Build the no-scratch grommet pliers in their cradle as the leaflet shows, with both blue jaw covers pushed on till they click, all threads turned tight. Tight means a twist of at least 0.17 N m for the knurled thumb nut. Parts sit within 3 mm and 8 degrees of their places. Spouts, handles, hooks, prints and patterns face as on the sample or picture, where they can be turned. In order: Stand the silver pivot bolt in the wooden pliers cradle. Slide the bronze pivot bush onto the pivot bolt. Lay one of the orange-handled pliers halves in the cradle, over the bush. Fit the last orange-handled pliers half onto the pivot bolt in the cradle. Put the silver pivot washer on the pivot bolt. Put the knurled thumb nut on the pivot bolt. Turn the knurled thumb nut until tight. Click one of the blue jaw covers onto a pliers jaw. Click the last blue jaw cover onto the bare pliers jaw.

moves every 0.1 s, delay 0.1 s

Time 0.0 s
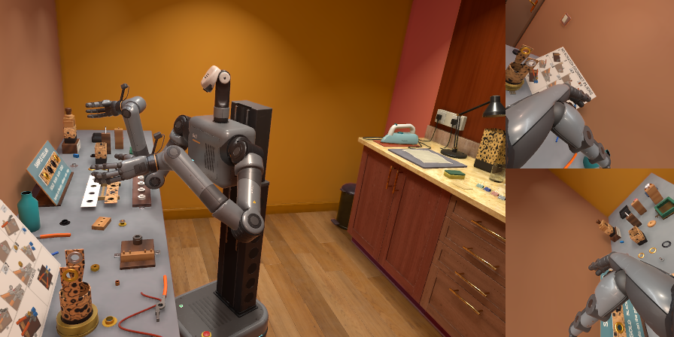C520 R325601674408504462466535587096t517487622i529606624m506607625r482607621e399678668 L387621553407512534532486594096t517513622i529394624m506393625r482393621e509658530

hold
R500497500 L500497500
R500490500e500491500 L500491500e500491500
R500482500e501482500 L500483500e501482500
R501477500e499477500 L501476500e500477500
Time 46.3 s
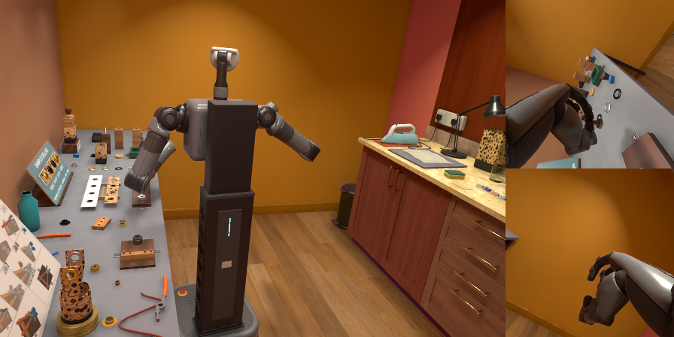C520 R521628807488582556483443580016t517524608i526569609m506544575r487540567e583638695 L368678733447585504528522407000t517466608i524448609m506456567r487458559e392664623

B486500515
B476499528
R500498496 L500498496 B467499539
B458498547
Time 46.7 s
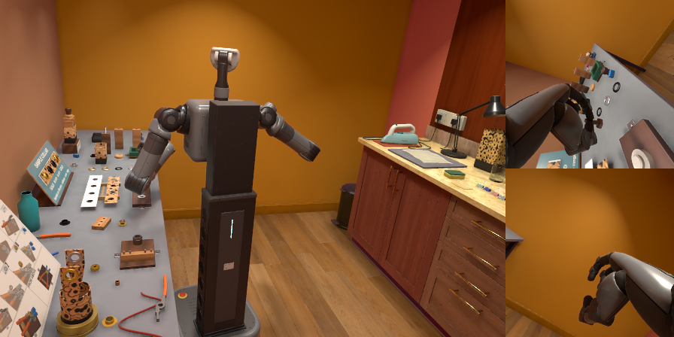C520 R514629803485582555478443579016t517524608i526569609m506544575r487540567e583638694 L366678721447585500534521408000t517466608i524448609m506456567r487458559e398664608

R500498498 B450498555
B444497563
R501499499 L501499498 B439496568
B435496572
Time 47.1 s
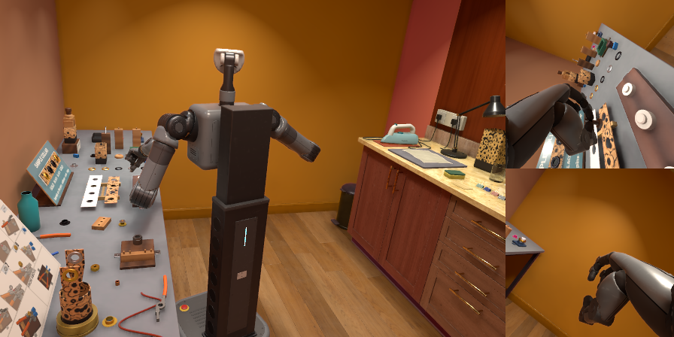C520 R496628786475582552465443574016t517524608i526569609m506544575r487540567e583638692 L365678680448585491549521416000t517466608i524448609m506456567r487458559e417664573

R500500499 B433495573
B433495574
B433495574
B435495570
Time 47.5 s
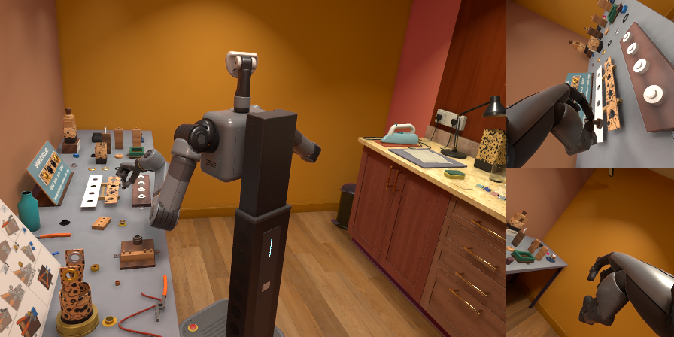C520 R478628760464582545449443564016t517524608i526569609m506544575r487540567e584638689 L374678627451585480567522429000t517466608i524448609m506456567r487458559e450664535

B439496566
B444496560
R500501502 B450497553
B458498545
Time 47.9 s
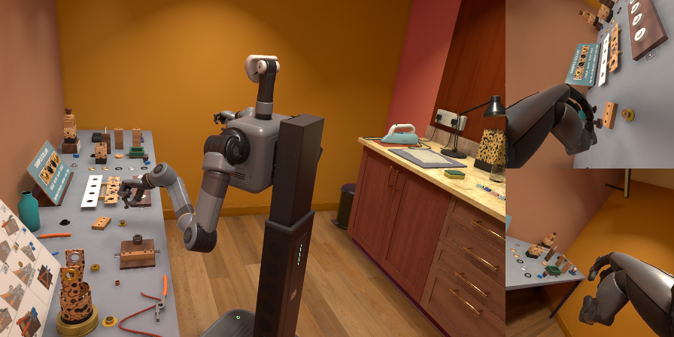C520 R467628735456582537437443553016t517524608i526569609m506544575r487540567e585638686 L393678583456585471580522444000t517466608i524448609m506456567r487458559e483664509

R500501502 L499501502499500500500 B466498535
B475499527
R499501502 B485499516
R499501502 L498500503
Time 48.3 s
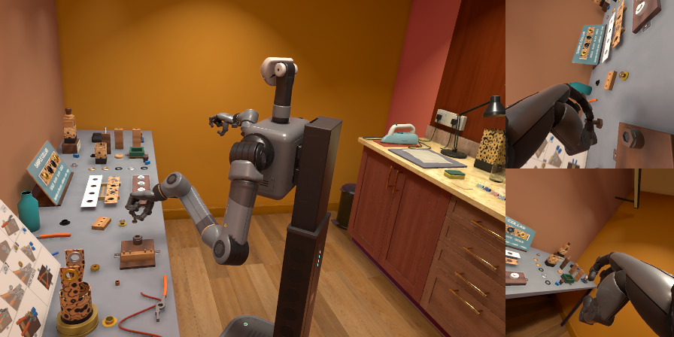C520 R465628721452582532432443546016t517524608i526569609m506544575r487540567e587638685 L406678563459585466585522452000t517466608i524448609m506456567r487458559e500664500

hold
R498502502
hold
hold
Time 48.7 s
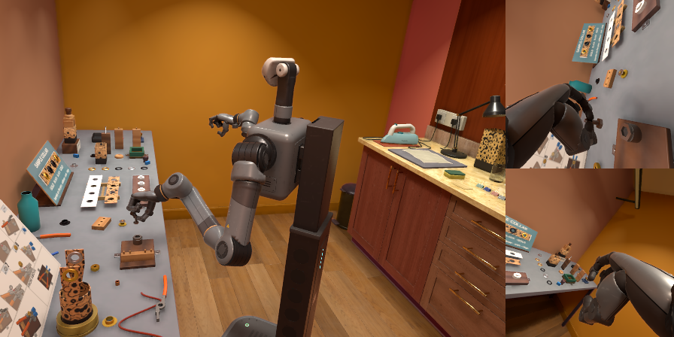C520 R465629722453582532432443546016t517524608i526569609m506544575r487540567e587638685 L405678564460585466585521452000t517466608i524448609m506456567r487458559e499664501

hold
hold
hold
hold
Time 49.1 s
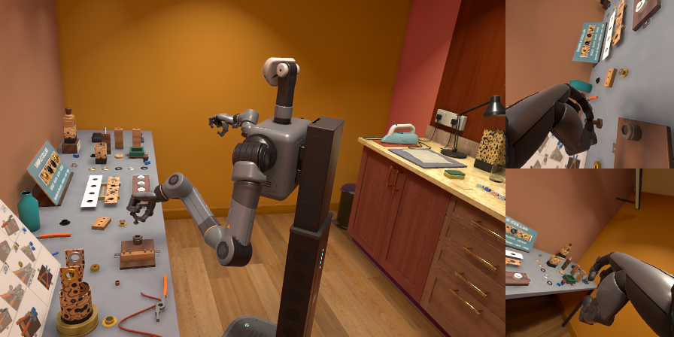C520 R465628721452582532432443546016t517524608i526569609m506544575r487540567e587638685 L406678563460585466585521452000t517466608i524448609m506456567r487458559e500664501

hold
L503507500501499501500
L506514500502498502500
L505517500501498502500
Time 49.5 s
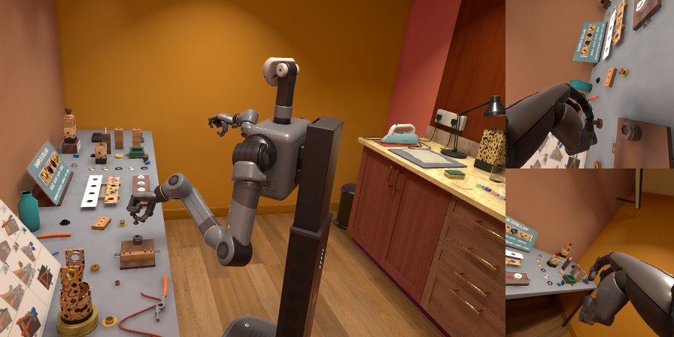C520 R464628721452582532432443546016t517524608i526569609m506544575r487540567e587638685 L407680563459585466586523454000t517466608i524448609m506456567r487458559e502664501

L502516500
L501512500
L500507500
L500503500
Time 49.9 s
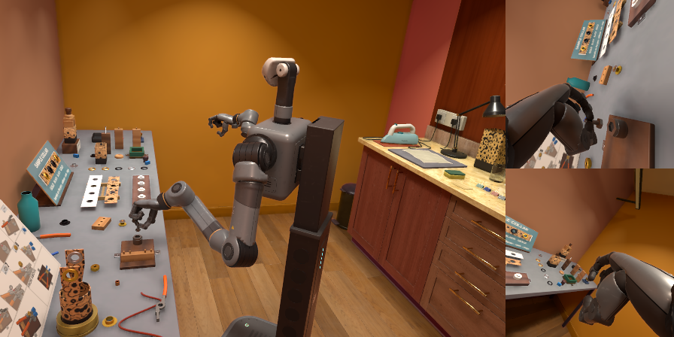C520 R464628721452582532432443546016t517524608i526569609m506544575r487540567e587638685 L408686563459584466586524455000t517466608i524448609m506456567r487458559e504664501

L500502500
hold
hold
hold
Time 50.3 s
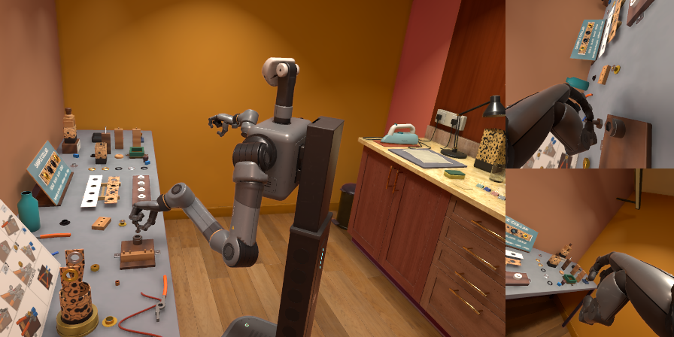C520 R464628721452582532432443546016t517524608i526569609m506544575r487540567e587638685 L408687563459584466586524455000t517466608i524448609m506456567r487458559e504664501

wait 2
L500502499
L499506499
L499507498
L499507499
L499507499500501499500
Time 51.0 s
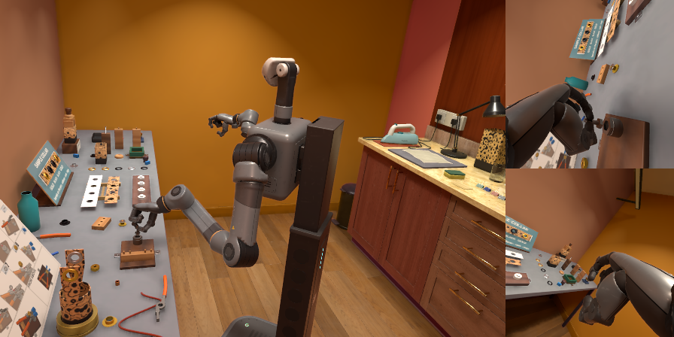C520 R464628721452582532432443546016t517524608i526569609m506544575r487540567e587638685 L407689562459584466586524455000t517466608i524448609m506456567r487458559e505664500

L500507500
L500507500
L501507500
hold
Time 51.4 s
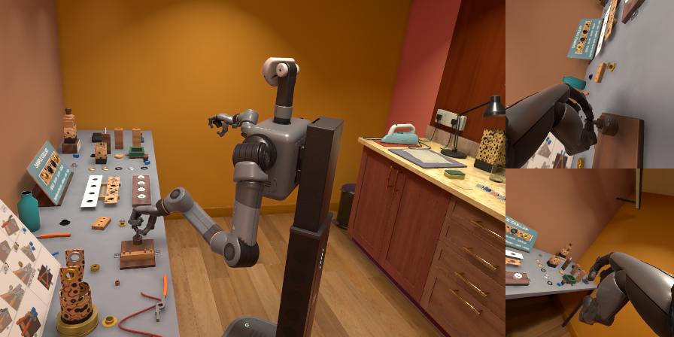C520 R464628721452582532432443546016t517524608i526569609m506544575r487540567e587638685 L407692562459585466586523454000t517466608i524448609m506456567r487458559e505664500

L500502500i500502499
Lm500500501r500500501
Lt501497499
hold
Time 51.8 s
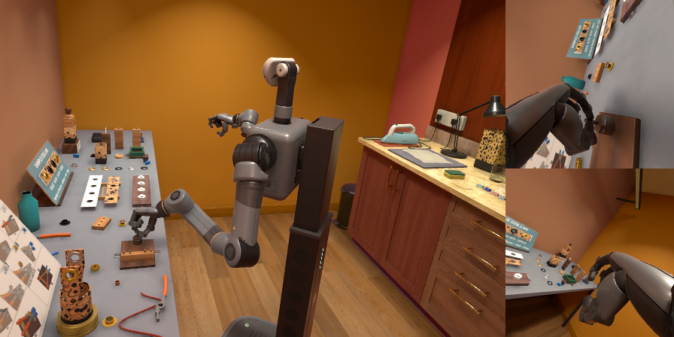C520 R464628721452582532432443546016t517524608i526569609m506544575r487540567e587638685 L407693562459585466586523454000t517466608i524447609m506456567r487458560e506664500

Lt500499500i500501500
Lt500501500i500499500m500500499r500500499
Lt500502500
Lt500502500i500498500
Lt500503500i500497500
L500499500t501505500i501492500m500500501r500500501
Lt500510501i501487500m500500504r500501504
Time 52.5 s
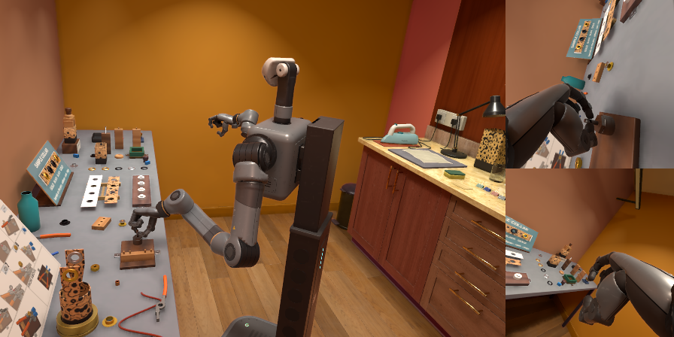C520 R464628721452582532432443546016t517524608i526569609m506544575r487540567e587638685 L407693562459585466586523454003t517469608i525443609m506456567r487458559e506664500

Lt500508500i501488500m500500506r500501505
Lt500504500m500500506r500501505
Lm500500504r500501504
hold
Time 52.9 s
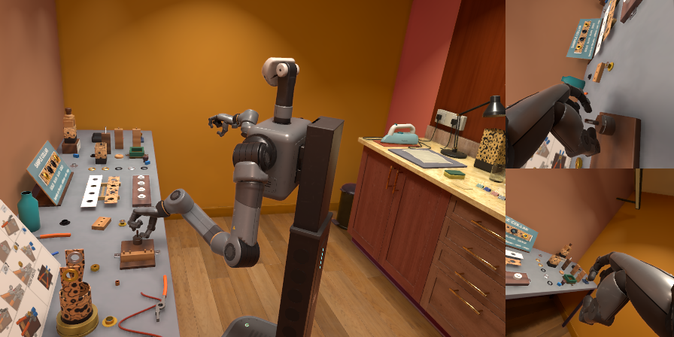C520 R464628721452582532432443546016t517524608i526569609m506544575r487540567e587638685 L407693562459585466586523454016t517476608i526431609m506456574r487460566e505664500

Lm500500501
Lm500500501
L500498499
L500491499
L500483499
L500474494500499500500
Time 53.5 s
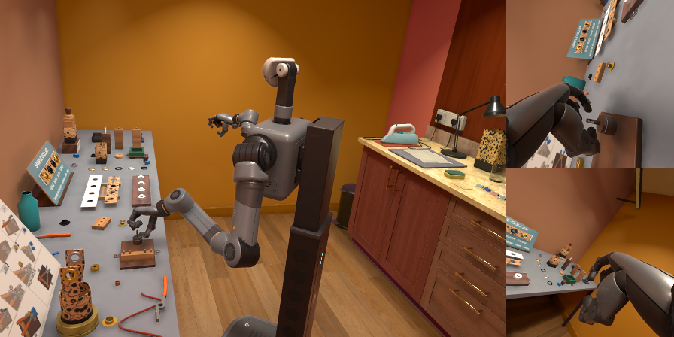C520 R464628721452582532432443546016t517524608i526569609m506544575r487540567e587638685 L407690562459585466586523454016t517476608i526431609m506456575r487460566e505664500

L499469486500497500500e496496493
L498475472500495499500
L497486459500494499500
L497494452500493499500
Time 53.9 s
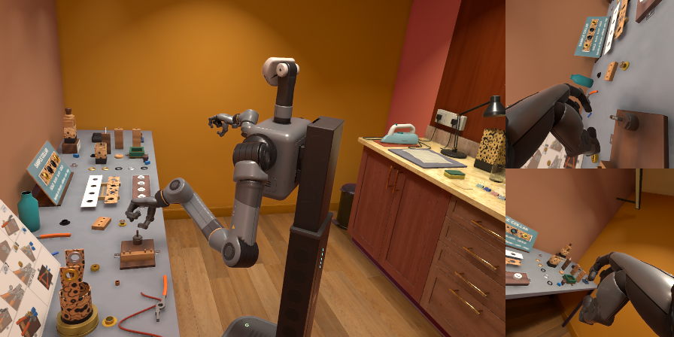C520 R464628721452582532432443546016t517524608i526569609m506544575r487540567e587638685 L407679553461585464588523459016t517476608i526431609m506456575r487460566e507661495

L497498450500492499500
L497500451500492500500
L497501451500492500500
L497501451500492499500e516487484
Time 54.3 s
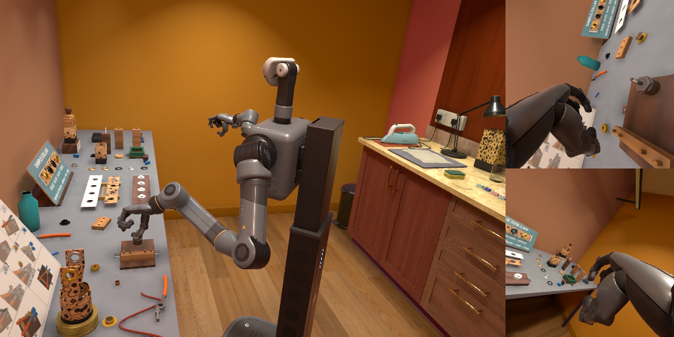C520 R465628721452582532432443546016t517524608i526569609m506544575r487540567e587638685 L407678532466586461592522469016t517476608i526431609m506456575r487460566e516656488

L497501451500492499500
L497506452500493499500
L497513454500493499500
L498523462500494500500
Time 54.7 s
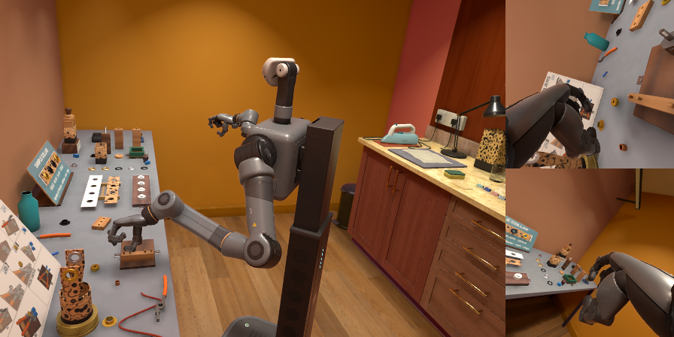C520 R465628721452582532432443546016t517524608i526569609m506544575r487540567e587638685 L407680510472586458596521479016t517476608i526431609m506456575r487460566e523651484

L498531472500495500500
L499530484
L500522494
L500514499
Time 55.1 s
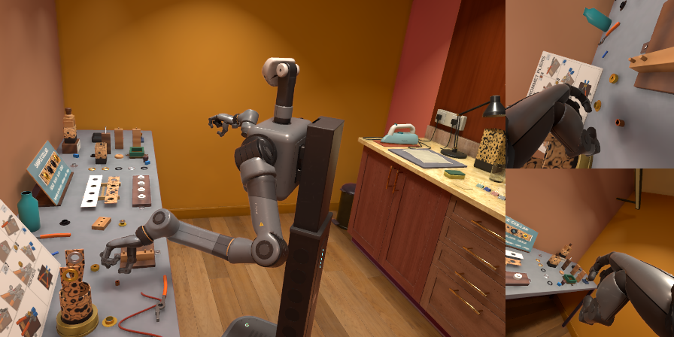C520 R464628721452582532432443546016t517524608i526569609m506544575r487540567e587638685 L407691500475587457597520485016t517476608i526431609m506456575r487460566e526652486

L500507501
L500503501
L500501500
hold
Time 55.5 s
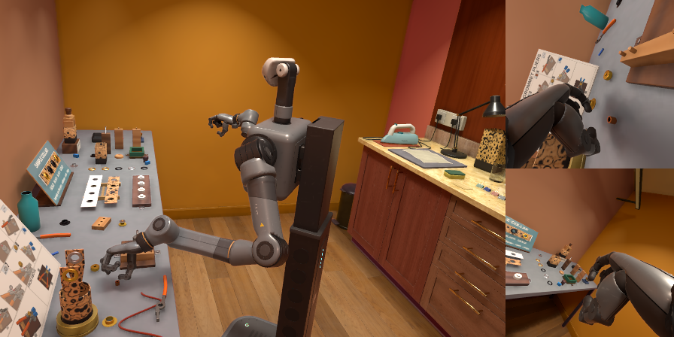C520 R465628721452582532432443546016t517524608i526569609m506544575r487540567e587638685 L407695500475587457597520485016t517476608i526431609m506456575r487460566e526653487

hold
L500500500
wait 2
L500503504
L500507507
L501510508
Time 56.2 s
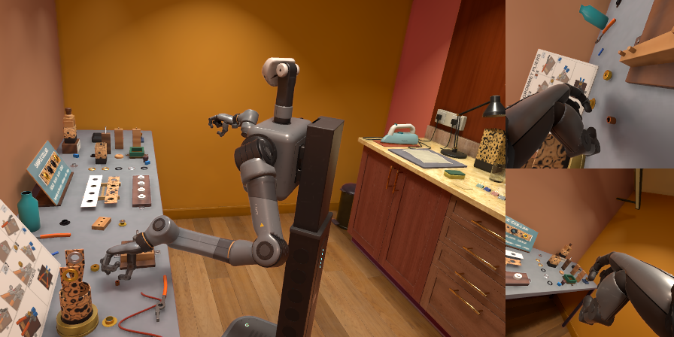C520 R465628721452582532432443546016t517524608i526569609m506544575r487540567e587638685 L407696501475587457597520485016t517476608i526431609m506456575r487460566e526654488

L501513507e498503504
L500513504
L500512502
L501511501500500499500
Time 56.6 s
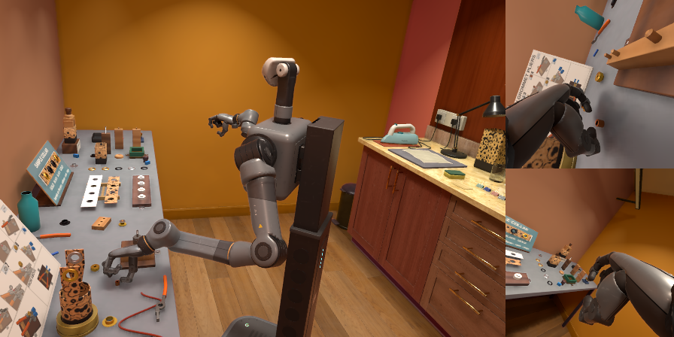C520 R465628721452582532432443546016t517524608i526569609m506544575r487540567e587638685 L407701503475587457597520485016t517476608i526431609m506456575r487460566e525655490

L500510500
L500506500
hold
Lt501500500
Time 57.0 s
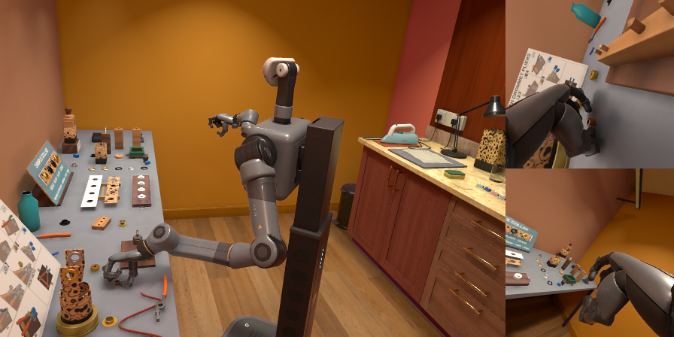C520 R465628721452582532432443546016t517524608i526569609m506544575r487540567e587638685 L407704503476587456597520485016t517476608i526431609m506456575r487460566e525656491

hold
Lt501497500i500503500
Lt501495500i500505500
Li500505500
Li499505500
Li499505500
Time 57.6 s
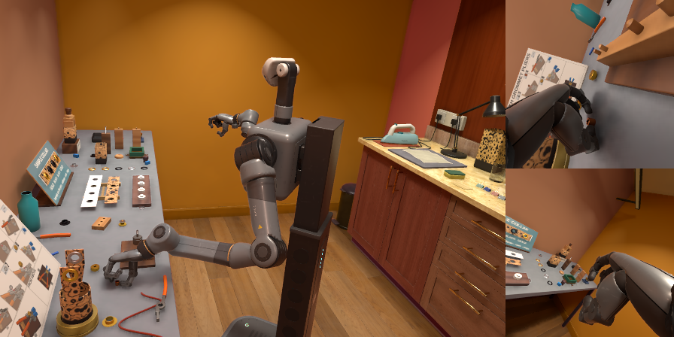C520 R465628721452582532432443546016t517524608i526569609m506544575r487540567e587638685 L407705503476587457597519485010t517472608i526435609m506456575r487460566e525656491

Lt500499500i499505500
Lt500498500i500505500
Lt500497500i500505500
Lt500497500i500505500
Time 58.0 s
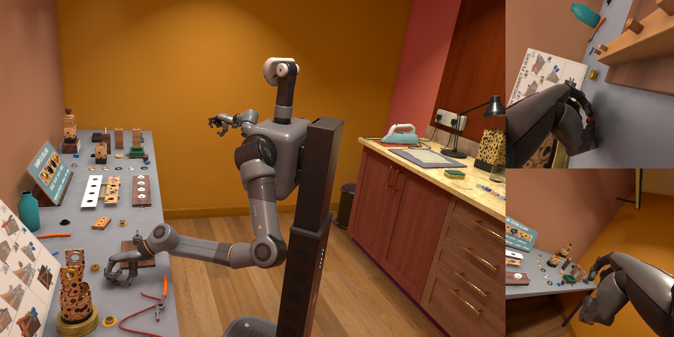C520 R465628721452582532432443546016t517524608i526569609m506544575r487540567e587638685 L407705503476587457597519485004t517470608i525442609m506456575r487460566e525656491

Lt500501500i500501499
Lt501499499i500502498m500500499
Lt501497498i500503497m500500497r500500497
hold
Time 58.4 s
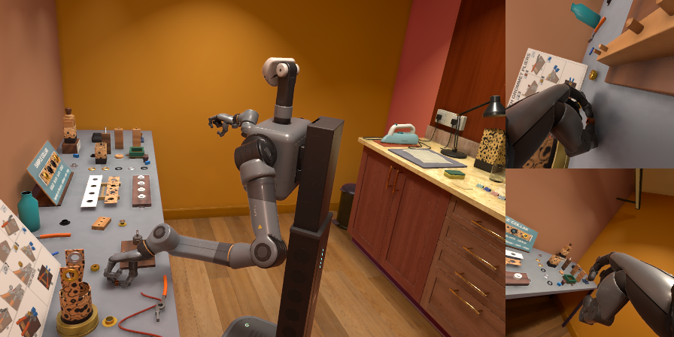C520 R465628721452582532432443546016t517524608i526569609m506544575r487540567e587638685 L407705503476587457597519485003t517470608i525444609m506456574r487460566e525656491

Lt500496499i499504499m500500497r500500497
Lm500500497r500500497
Lm500500497r500500497
Lt501495499m500500497r500500497
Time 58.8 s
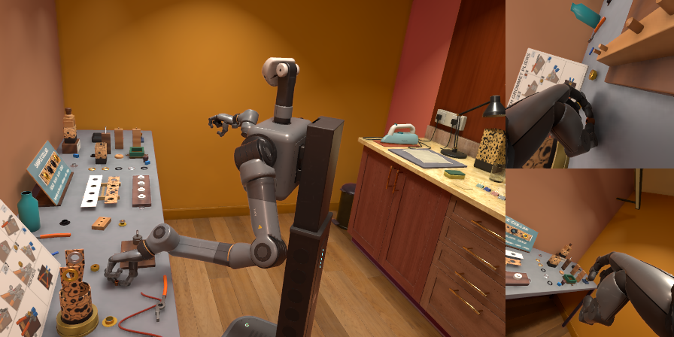C520 R465628721452582532432443546016t517524608i526569609m506544575r487540567e587638685 L407705503476587457597520485002t517469607i525445609m506456571r487460563e525656491

Lm500500497r500499498
L500496500
L500491500i500504498m500500497r500499499
L500484499
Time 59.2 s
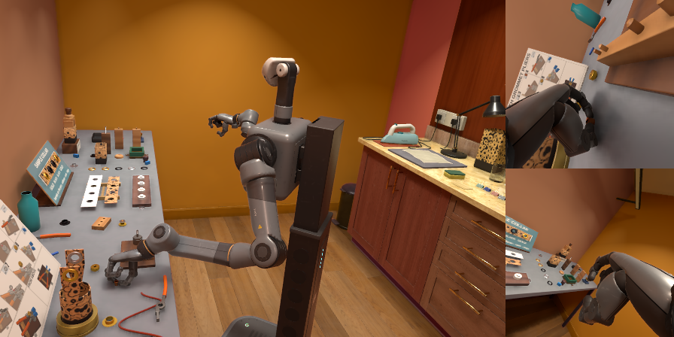C520 R464628721452582532432443546016t517524608i526569609m506544575r487540567e587638685 L407704503476587457597520485001t517468608i525445609m506456567r487459560e525656490

L500478500t501496498r500499499
L500469505499501500500
L500461512499502500500
L501461524500504500500e489496492
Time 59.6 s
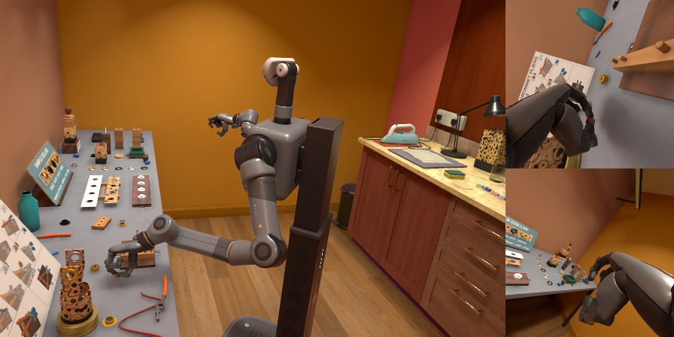C520 R464628721452582532432443546016t517524608i526569609m506544575r487540567e587638685 L407692505475586456597519484001t517468608i525445609m506456565r487458559e524654487

L502466536500506500500e484500496
L503476545499508500500e481505502
L502485551500508499500e478509507
L502492553500509499500
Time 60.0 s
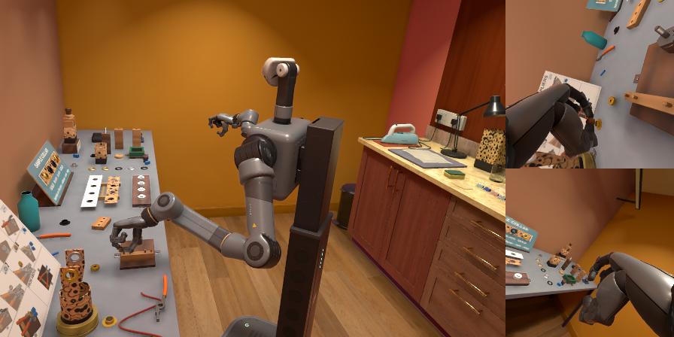C520 R465628721452582532432443546016t517524608i526569609m506544575r487540567e587638685 L407679522471586458595519474001t517468607i525445609m506456565r487458559e516656487

L502497553499509500500
L503499554499509500500
L503500554500509499500
L503503552500509499500
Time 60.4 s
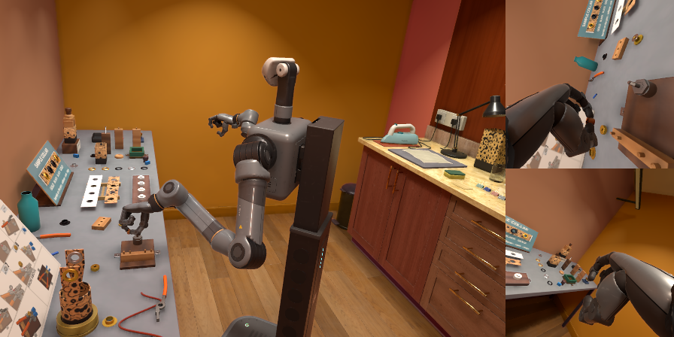C520 R465628721452582532432443546016t517524608i526569609m506544575r487540567e587638685 L407678545466586461591518462001t517468607i525445609m506456565r487458559e505661495

L503507548500508500500
L502513532500506500500
L501518515e497501503
L500515503e500500498
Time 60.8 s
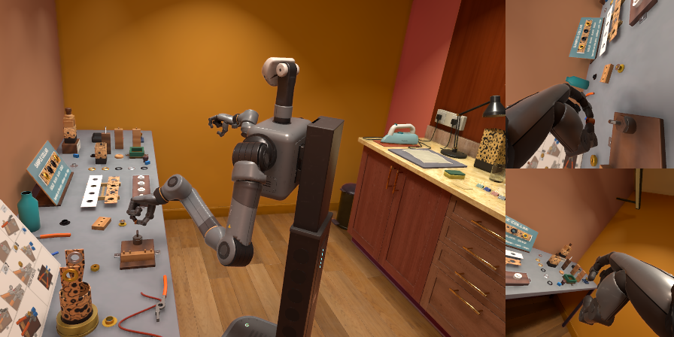C520 R464629722452582532432443546016t517524608i526569609m506544575r487540567e587638685 L407682562463586464586517453001t517468607i525445609m506456565r487458559e500664500

L500508500
hold
L500501500
hold
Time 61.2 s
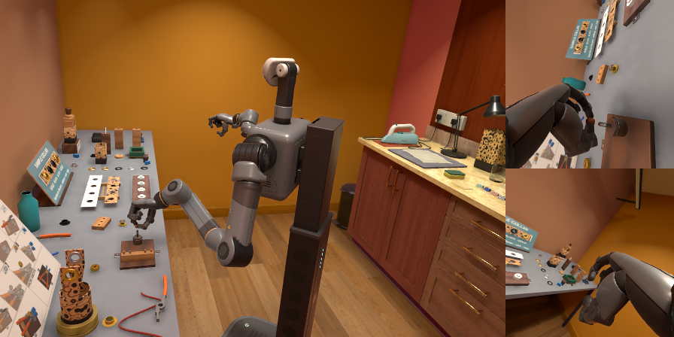C520 R464628721452582532432443546016t517524608i526569609m506544575r487540567e587638685 L407685563463586465586518453001t517468607i525445609m506456565r487458559e500664500

hold
hold
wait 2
L501502500501500501500
L502505499502500502500
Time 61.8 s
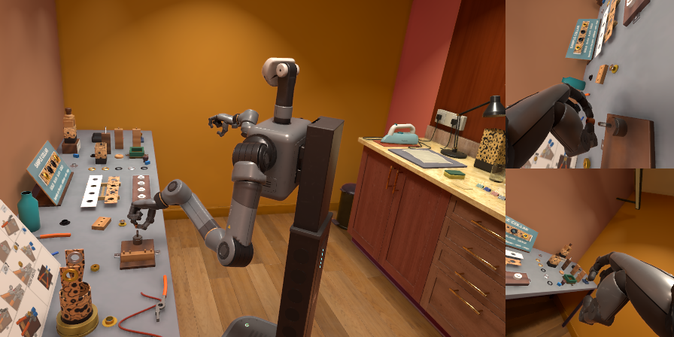C520 R464628721452582532432443546016t517524608i526569609m506544575r487540567e587638685 L407686563463586465586518453001t517468607i525445609m506456565r487458559e501664500

L502506498502500502500
L501505499502500501500
L500505500
L500505500
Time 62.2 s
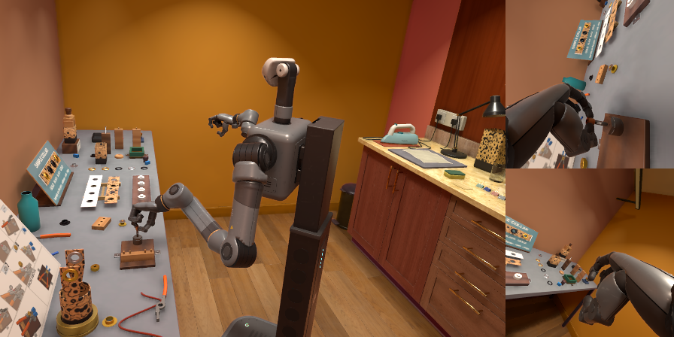C520 R465628721452582532432443546016t517524608i526569609m506544575r487540567e587638685 L407688562461586467586521453001t517468607i525445609m506456565r487458559e503664499

L500504500
hold
hold
hold
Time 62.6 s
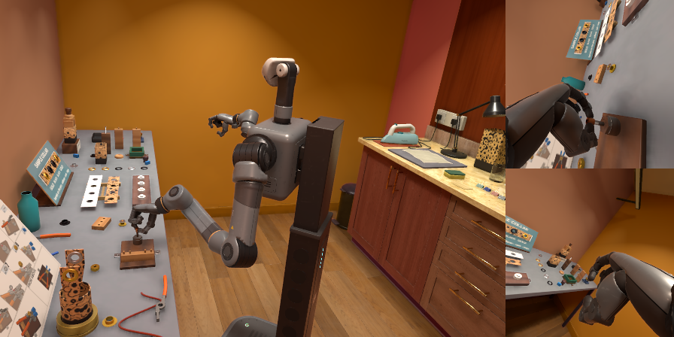C520 R465628721452582532432443546016t517524608i526569609m506544575r487540567e587638685 L407689562461586467586521453001t517468607i525445609m506456565r487458559e504664499

L500503500
L500507500
L500509500
L500509500
L500509500
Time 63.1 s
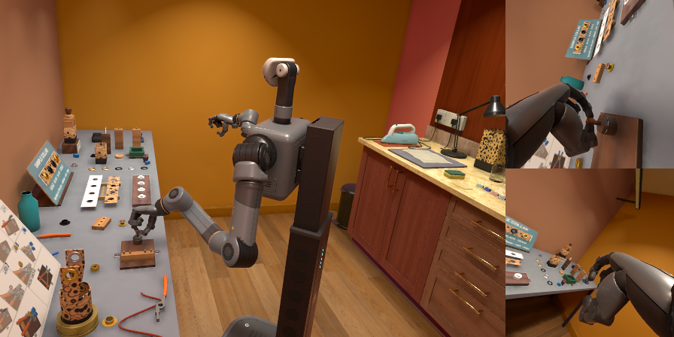C520 R464628721452582532432443546016t517524608i526569609m506544575r487540567e587638685 L407692562461586467586521453001t517468607i525445609m506456565r487458559e504664499

L500508500
L500505500
hold
hold
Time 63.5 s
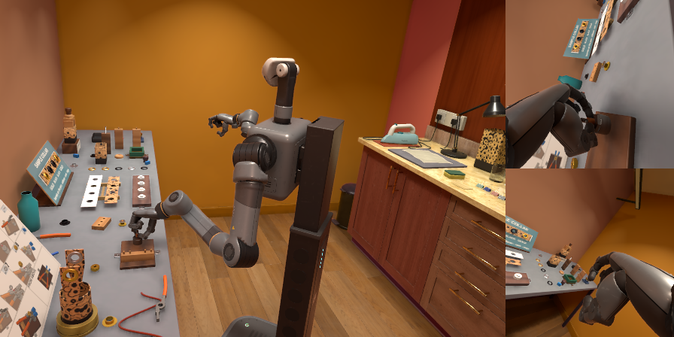C520 R465628721452582532432443546016t517524608i526569609m506544575r487540567e587638685 L407695563461586467586521453001t517468607i525445609m506456565r487458559e505664500

hold
Rt500498504i500504505m500500504
Rt499488512i501516513m500505522
Rt499476515i502529515m500529543
Rt500470510i503531508m500552543
Rt501476503m500553526
